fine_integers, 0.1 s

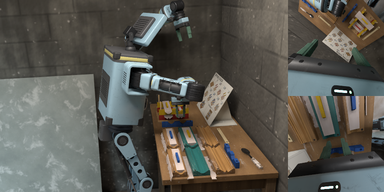R 289 -210 113, -4 -14 -99, -96 26 0, 32. L 383 -82 589, 14 -25 -96, -13 96 -27, 110. Base. Camera -462 -1904 877, 27 91 -32, 95 -30 -5
28925,-21014,11301,18349,-24044,1317,3158,38332,-8166,58872,-2219,29813,-3923,11000,0,0,0

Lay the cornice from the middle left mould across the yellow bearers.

28766,-26061,10300,18334,-24024,1361,3158,38312,-8145,58899,-2219,29812,-3906,11000,1,-5,0
